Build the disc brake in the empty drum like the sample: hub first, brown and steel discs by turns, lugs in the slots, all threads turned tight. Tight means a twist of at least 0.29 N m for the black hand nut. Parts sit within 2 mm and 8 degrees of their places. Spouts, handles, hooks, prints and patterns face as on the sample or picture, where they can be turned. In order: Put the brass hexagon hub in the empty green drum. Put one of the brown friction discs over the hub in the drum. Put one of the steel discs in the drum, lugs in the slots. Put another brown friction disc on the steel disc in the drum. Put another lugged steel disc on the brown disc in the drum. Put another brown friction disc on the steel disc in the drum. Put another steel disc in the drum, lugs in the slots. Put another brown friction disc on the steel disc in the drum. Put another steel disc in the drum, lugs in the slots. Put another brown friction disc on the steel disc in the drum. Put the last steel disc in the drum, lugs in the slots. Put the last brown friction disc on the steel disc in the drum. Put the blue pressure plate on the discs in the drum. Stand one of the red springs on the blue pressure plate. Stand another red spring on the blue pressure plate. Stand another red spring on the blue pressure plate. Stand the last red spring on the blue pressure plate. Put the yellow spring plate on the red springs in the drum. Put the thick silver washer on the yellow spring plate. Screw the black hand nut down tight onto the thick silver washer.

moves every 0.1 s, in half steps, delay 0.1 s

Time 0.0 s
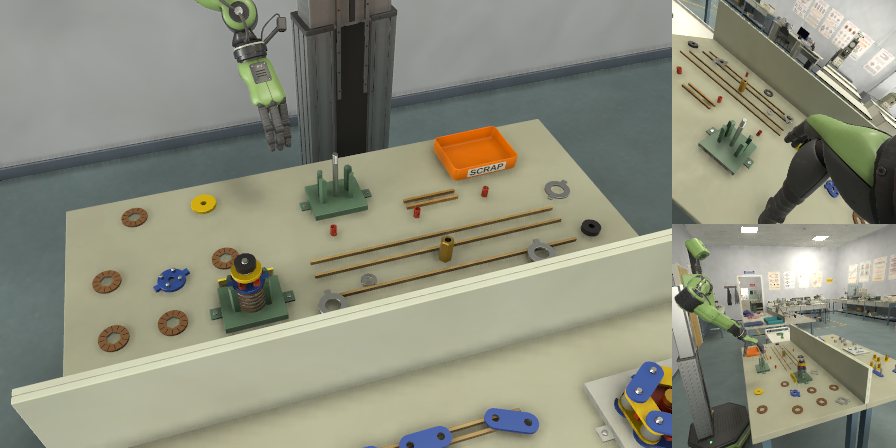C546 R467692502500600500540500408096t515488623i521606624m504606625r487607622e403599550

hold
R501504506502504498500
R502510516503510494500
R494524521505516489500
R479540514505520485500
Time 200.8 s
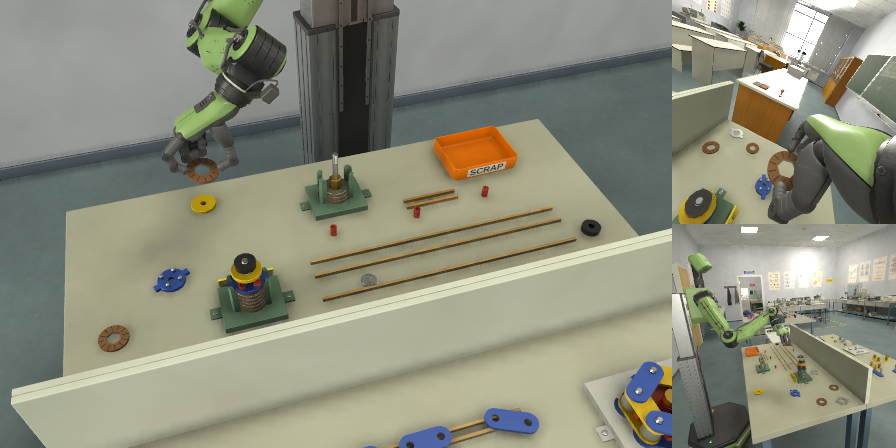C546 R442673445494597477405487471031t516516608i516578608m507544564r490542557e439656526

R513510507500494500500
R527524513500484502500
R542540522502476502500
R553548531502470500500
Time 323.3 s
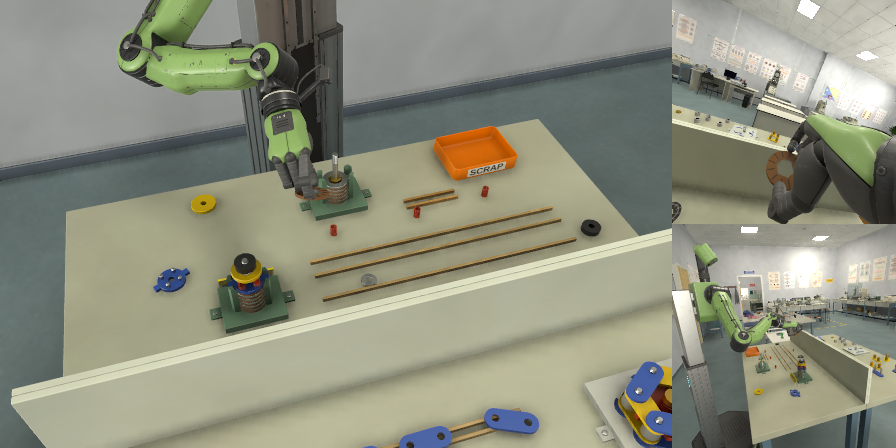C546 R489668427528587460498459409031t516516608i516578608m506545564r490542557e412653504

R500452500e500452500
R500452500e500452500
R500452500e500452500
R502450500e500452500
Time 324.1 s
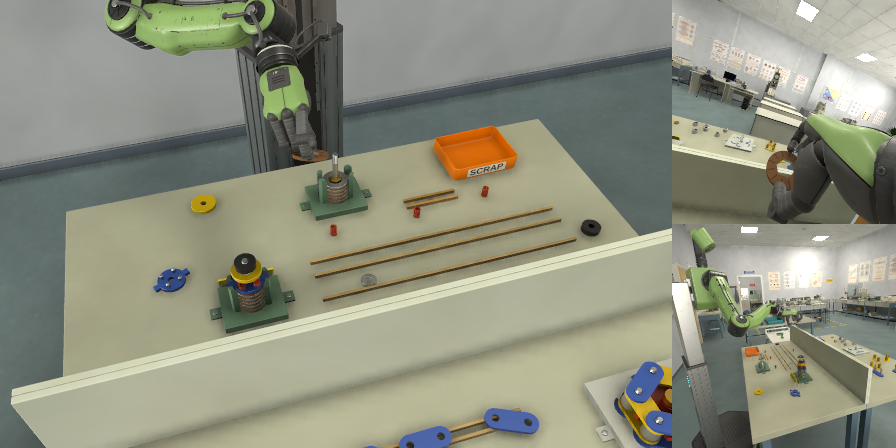C546 R489648427528587460498459409031t516516608i516578608m506545564r490542557e412633504

R500468500e500462504
R500478500e500474502
R502486500e500488500
R502494500
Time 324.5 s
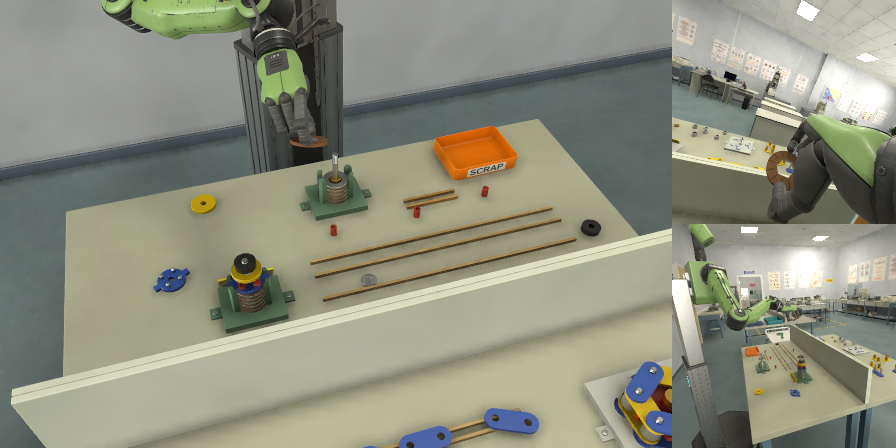C546 R489643427528588461498460409031t516516608i516578608m506545564r490542557e412625505

hold
hold
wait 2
B500500507
B500500519
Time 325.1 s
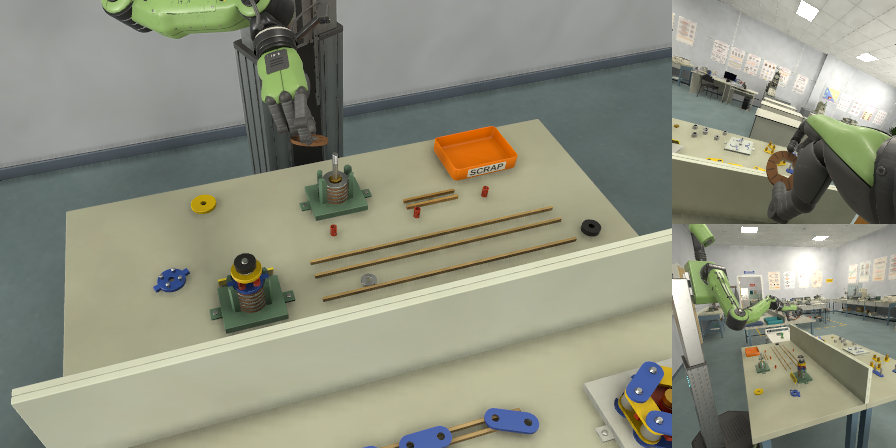C546 R489642427528588461498460409031t516516608i516578608m506545564r490542557e412625505

B500500535
R504500502 B500500549
R506500501 B500500561
B500500570
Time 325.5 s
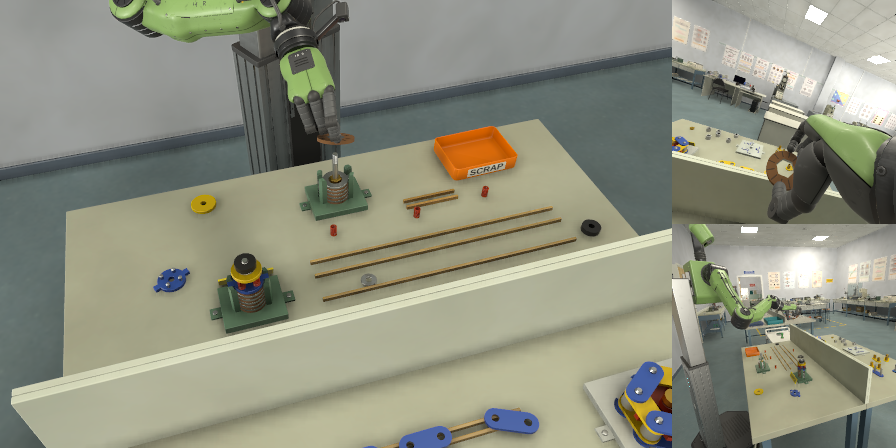C546 R502642428531588463506460409031t516516608i516578608m506545564r490542557e419625499

B500500576
B500500578
B500500577
B500500572
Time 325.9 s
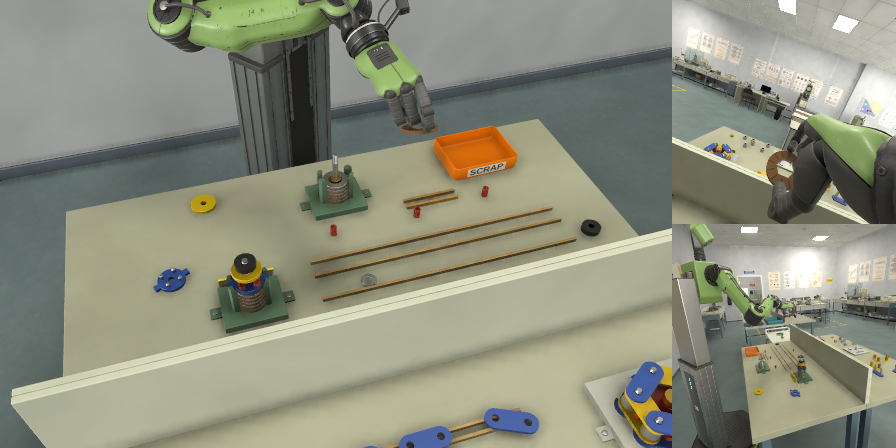C546 R534642434538588471525460412031t516516608i516578608m506545564r490542557e438626487

B500500565
B500500555
B500500543
B500500529
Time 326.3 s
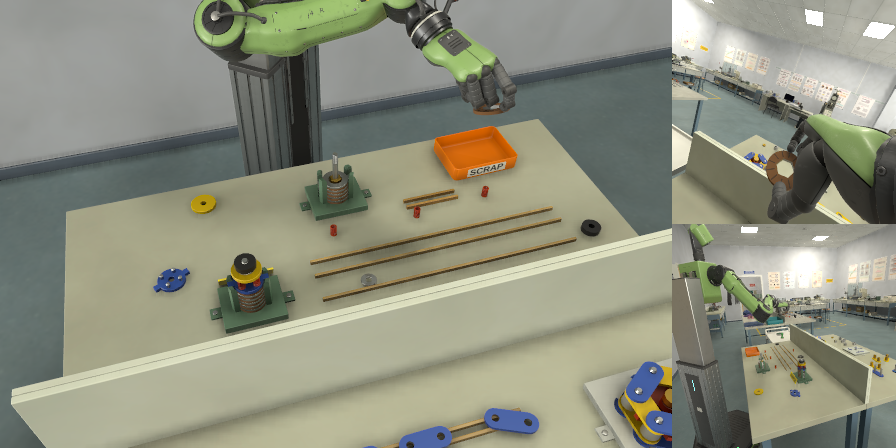C546 R561642446543588478541460418031t516516608i516578608m506545564r490542557e457626479

B500500513
R496500498
hold
hold
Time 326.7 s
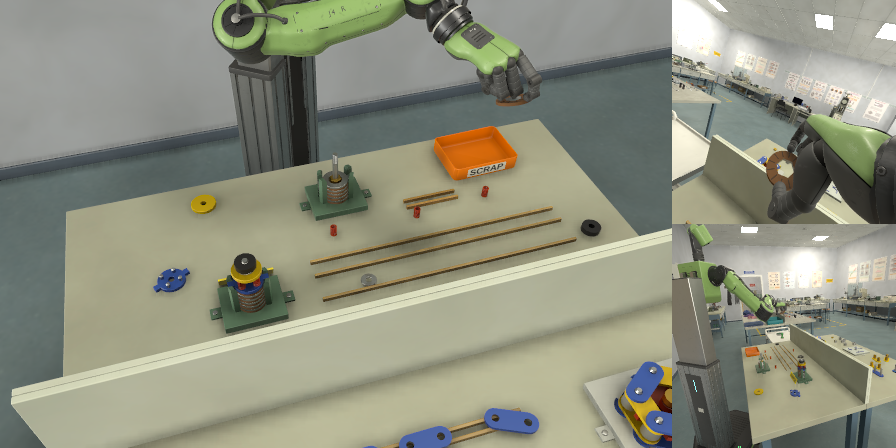C546 R568642450544588481545460420031t516516608i516578608m506545564r490542557e462625478

hold
hold
R492518505500496502500
R483540510501490506500
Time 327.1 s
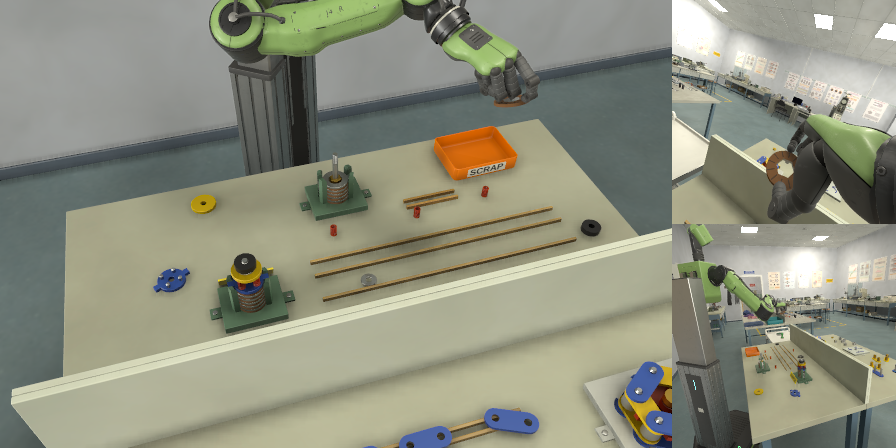C546 R568642450544588481545460420031t516516608i516578608m506545564r490542557e462625477

R471562515501484508500
R464578520503480510500
R454588525505480512500
R447590529505478514500
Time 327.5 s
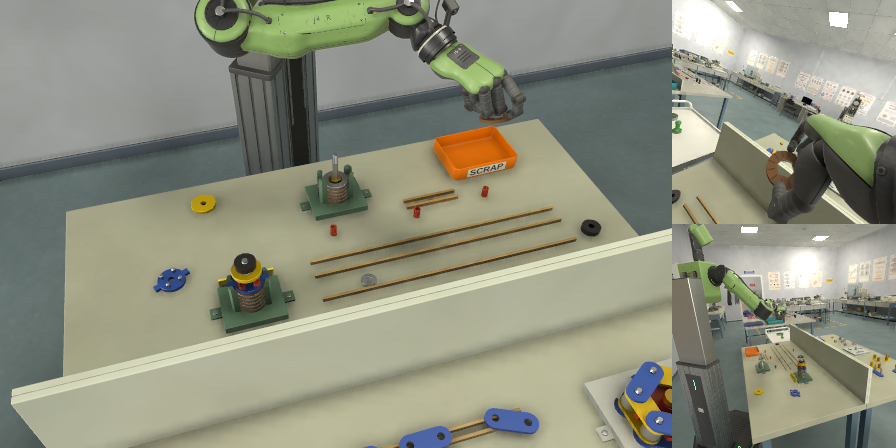C546 R563654453541590486555463425031t516516608i516578608m506545564r490542557e455622478

R441584534505478514500
R435580535507478513500
R431576535509480511500
R425572537509480511500
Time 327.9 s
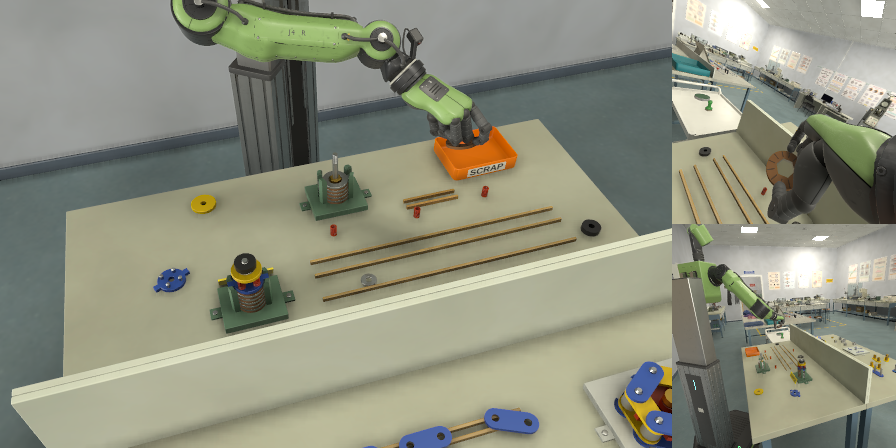C546 R551671459534594495568471433031t516516608i516578608m506545564r490542557e445618481

R424568540509480511500
R420562540511480511500
R418556542511480509500
R414548543513480509500
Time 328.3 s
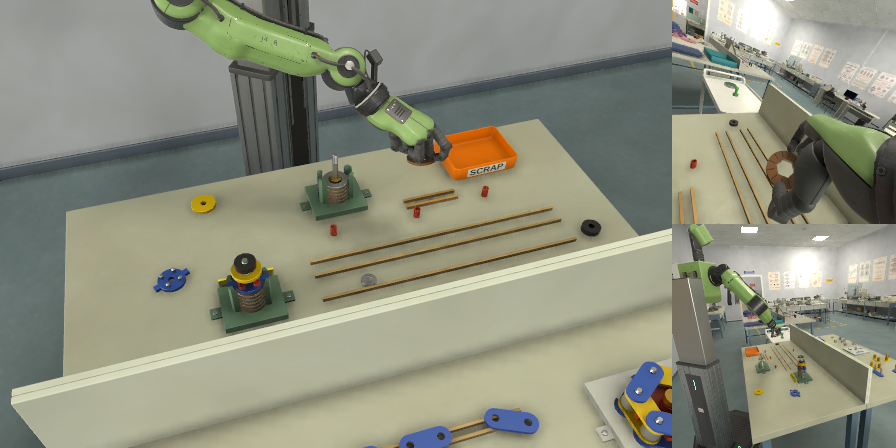C546 R536686468527596506579481442031t516516608i516578608m506545564r490542557e437612483

R412542543513482509500
R410538543513482509500
R408534543515484509500
R408526543515484509500
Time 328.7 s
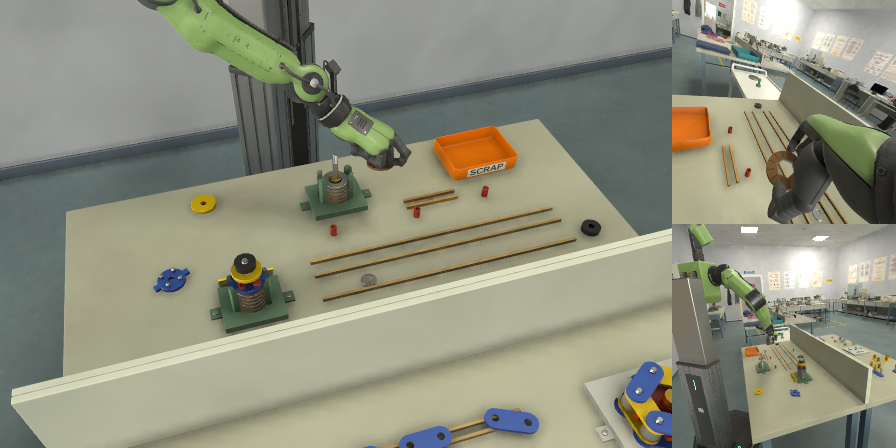C546 R518695477520596517587490452031t516516608i516578608m506545564r490542557e430605484

R412520541515486507500
R421514538513488507500
R438508528511490505500
R460502520506492503500
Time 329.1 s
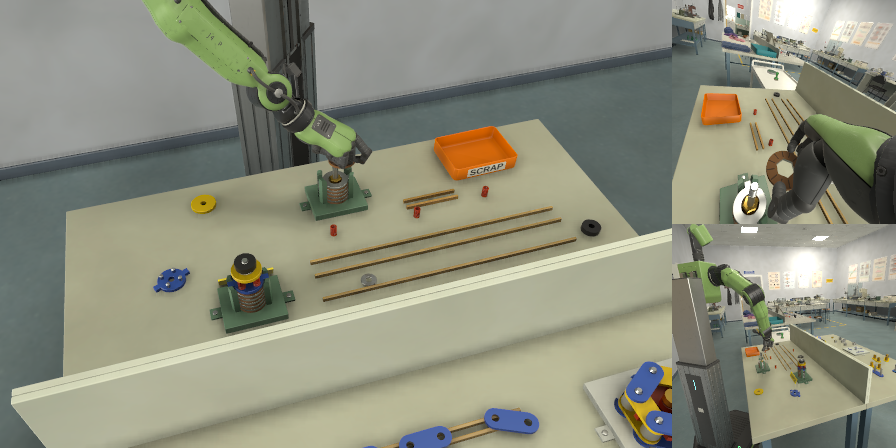C546 R499700486513595528592499460031t516516608i516578608m506545564r490542557e426598485

R479500510504496502500
hold
hold
hold
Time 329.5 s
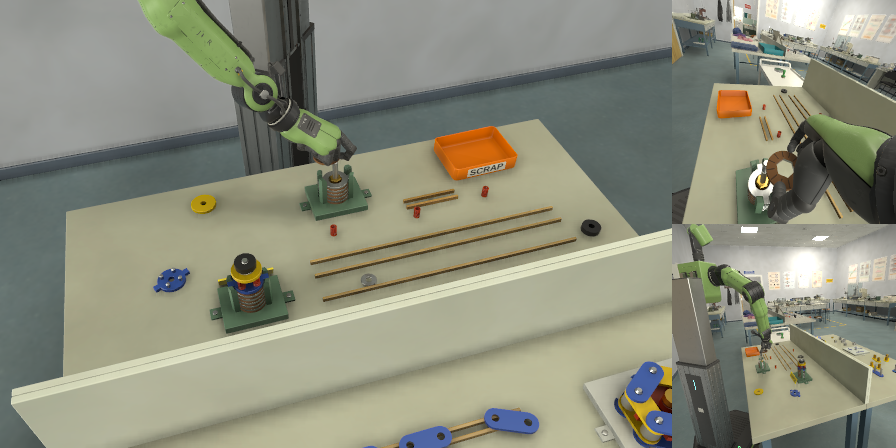C546 R494701489511594532593502464031t516516608i516578608m506545564r490542557e425596484

hold
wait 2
R510504517500512500500
R519508532500524500500
R519518534500532500500
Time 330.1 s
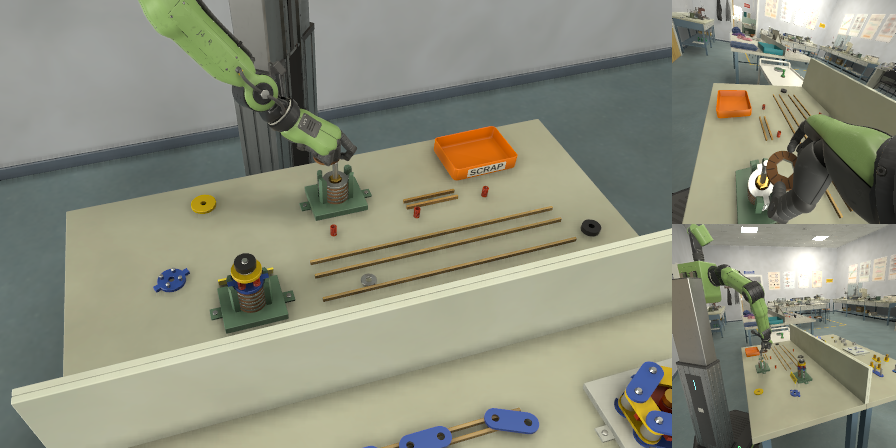C546 R494701489511594532592502461031t516516608i516578608m506545564r490542557e424596486

R512528525500534500500
R507538513504536500500
R502544504508536499500
R500548500504526500500
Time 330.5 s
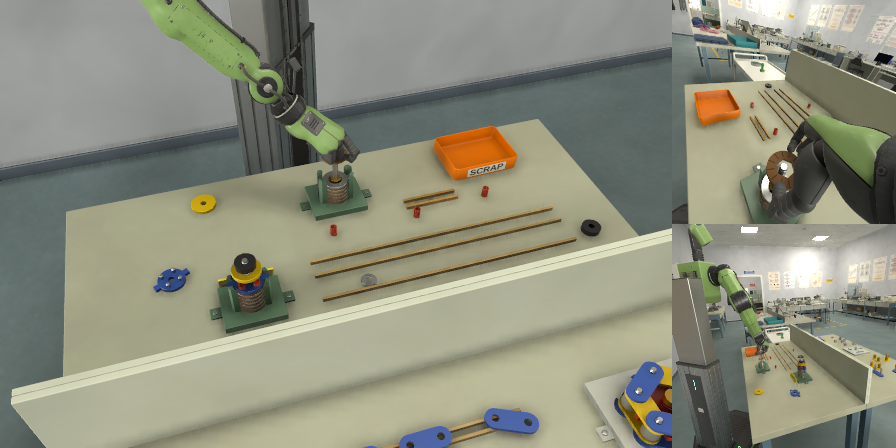C546 R497706495519594529580503441031t516516608i516578608m506545564r490542557e420607501

R500546500496514500500
R502536502494506501500
R502524502494502503500
R500518502496502502500
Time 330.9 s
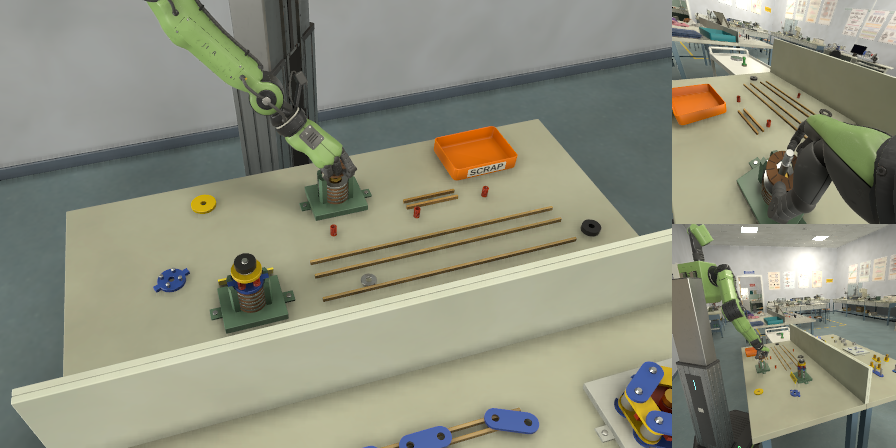C546 R498715495523594527572502431031t516516608i516578608m506545564r490542557e421616512

R500516500
R500516500496500502500
R500516500
R500516500496500502500
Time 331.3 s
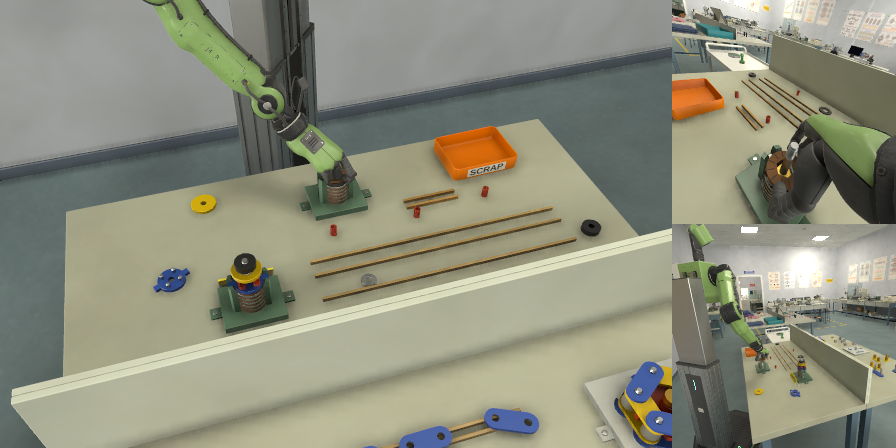C546 R498719495522595524571502430031t516516608i516578608m506545564r490542557e422619515

R500516500496498502500
hold
hold
R500502500500500500500
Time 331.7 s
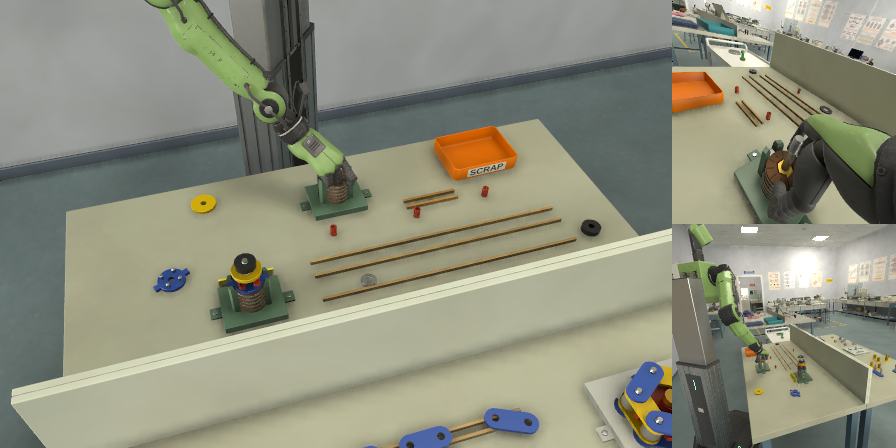C546 R498721495520595522572501431031t516516608i516578608m506545564r490542557e424622517

hold
Rt500503499i500497499m500500499r500501500
R500498500t500501500i500499500m500500499
R500496500t500499501i500501501m500500501r500499500
R500494500t500498503i500502504m500500501r500499500
R500492500502500500500t499496506i499504507
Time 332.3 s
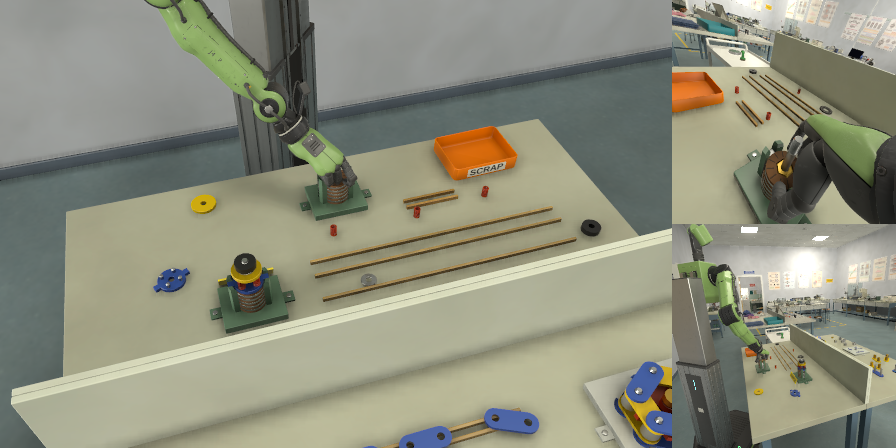C546 R498721495520595522572501431032t516515609i516578609m506545564r490542557e424622517

R500492500t499496505i499504506m500499504r500499504
R500490500502498498500m500499507r500499505
R500474500500492498500t500498501m500499507r500499506
R500454500500486500500m500500505r500500505
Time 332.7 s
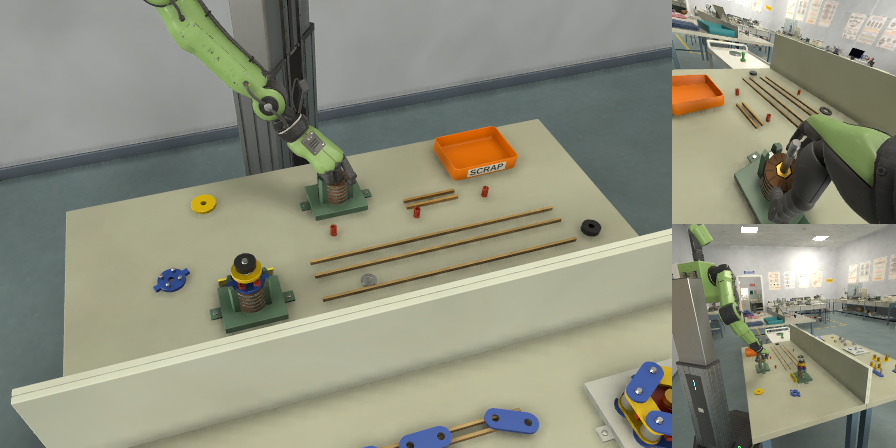C546 R498719495521595523573501431038t515511614i515583616m506544570r490540561e423620516

R500436500500478500500m500500503r500500504
R500428498502470500500
R500432496502464500500
R497448490502462500500r500500501
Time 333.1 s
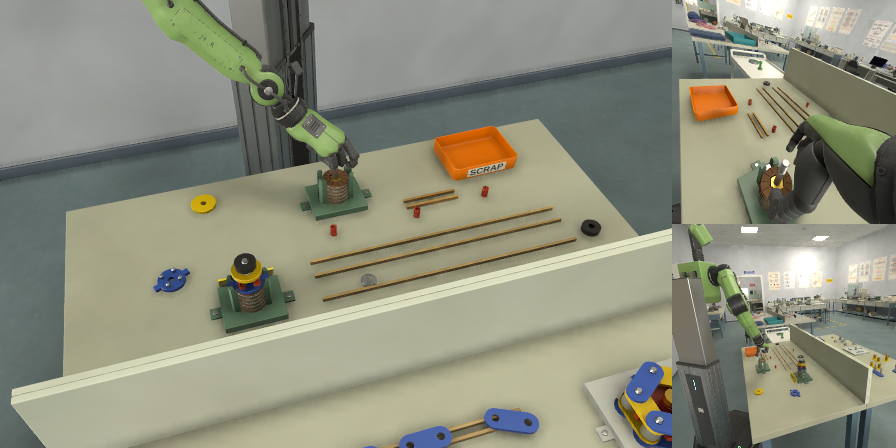C546 R497706494516595526583501445039t516510615i515583616m506544574r490540565e420609504

R481478466502470498500
R463504435502480498500
R449516413502490498500
R444514403502496498500
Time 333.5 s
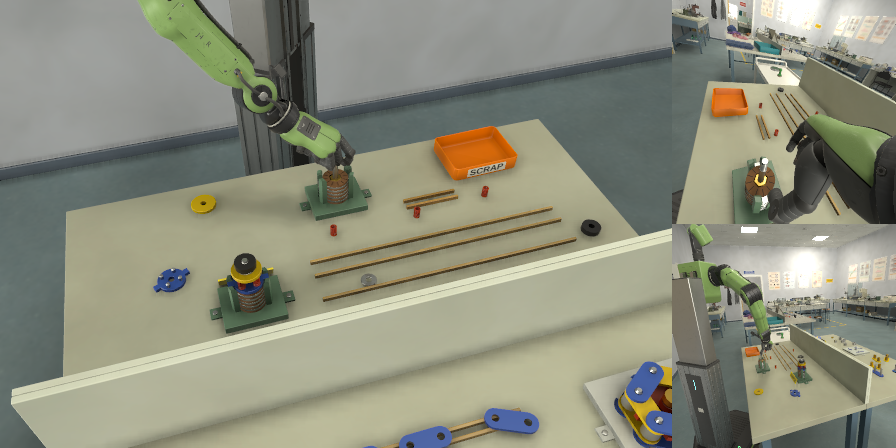C546 R492703486512595530592501462039t516510615i515583616m506544574r490540566e424598487

R444508403502498498500
R446498403502500498500
R446488403502500500500
R446478405502498500500
